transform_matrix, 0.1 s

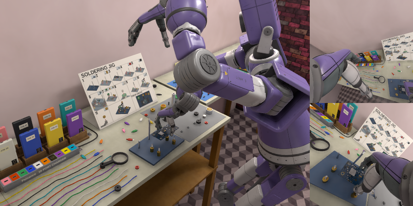R 414 -23 82, 0 -1 -100, 86 -51 0, 55, tips 15 9 124, 24 79 125, 6 78 125, -10 41 61. L 464 111 541, 0 0 -100, -100 0 0, 96, tips 15 12 123, 21 -106 124, 4 -106 125, -13 -107 122. Base. Camera 281 1041 877, 14 -84 -52, -98 -19 3
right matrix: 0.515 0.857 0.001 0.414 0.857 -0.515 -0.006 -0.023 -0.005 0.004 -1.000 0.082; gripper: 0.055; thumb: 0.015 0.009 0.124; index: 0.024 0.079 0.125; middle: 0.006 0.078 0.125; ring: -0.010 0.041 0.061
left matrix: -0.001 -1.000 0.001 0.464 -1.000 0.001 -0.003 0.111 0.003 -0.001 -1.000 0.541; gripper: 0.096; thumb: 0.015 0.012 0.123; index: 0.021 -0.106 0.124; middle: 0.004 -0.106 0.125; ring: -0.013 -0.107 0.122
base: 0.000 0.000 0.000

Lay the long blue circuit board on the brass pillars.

right matrix: 0.503 0.864 0.002 0.417 0.864 -0.503 -0.003 0.010 -0.001 0.003 -1.000 0.076; gripper: 0.040; thumb: 0.015 0.014 0.124; index: 0.023 0.076 0.125; middle: 0.006 0.075 0.124; ring: -0.010 0.041 0.062
left matrix: -0.001 -1.000 0.001 0.465 -1.000 0.001 -0.003 0.111 0.003 -0.001 -1.000 0.541
